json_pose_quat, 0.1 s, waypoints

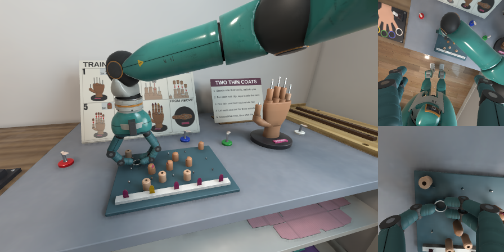R 568 -91 13, 0 0 -100, -13 -99 0, 15, tips 0 -18 130, 12 14 131, -12 14 131. L 435 -66 406, 0 0 -100, 0 -100 0, 126, tips 0 75 145, 12 -74 147, -12 -74 147. Base. Head -28 22. Camera 189 -44 264, 82 -44 -38, -47 -88 0
{"right": {"position": [0.568, -0.091, 0.013], "rotation": [0.002, -0.998, 0.065, 0.000], "gripper": 0.015, "thumb": [0.000, -0.018, 0.130], "index": [0.012, 0.014, 0.131], "middle": [-0.012, 0.014, 0.131]}, "left": {"position": [0.435, -0.066, 0.406], "rotation": [0.000, -1.000, 0.000, -0.001], "gripper": 0.126, "thumb": [0.000, 0.075, 0.145], "index": [0.012, -0.074, 0.147], "middle": [-0.012, -0.074, 0.147]}, "base": [0.000, 0.000, 0.000], "head": [-0.489, 0.384]}

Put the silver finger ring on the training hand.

{"right": {"position": [0.567, -0.099, 0.025], "rotation": [0.003, -0.998, 0.063, -0.001], "gripper": 0.000, "thumb": [0.000, -0.012, 0.126], "index": [0.012, 0.010, 0.128], "middle": [-0.012, 0.009, 0.129]}, "head": [-0.503, 0.372]}
